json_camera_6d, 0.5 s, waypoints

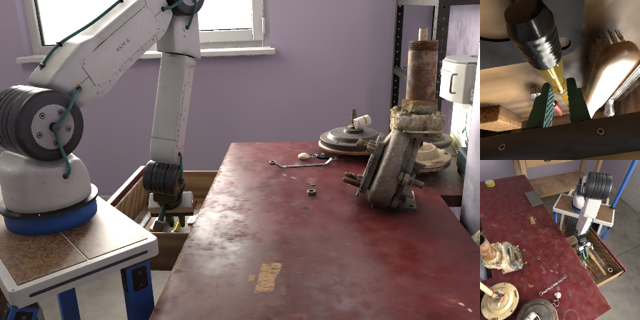R -175 174 1309, 4 59 81, -100 4 3, 19. Camera 1207, -4 -95 -31
{"arm": {"position": [-0.175, 0.174, 1.309], "rotation": [0.016, 0.808, -0.589, -0.999, 0.038, 0.025], "gripper": 0.019}}

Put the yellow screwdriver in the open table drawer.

{"arm": {"position": [-0.174, 0.175, 1.309], "rotation": [0.016, 0.807, -0.590, -0.999, 0.039, 0.026], "gripper": 0.035}}
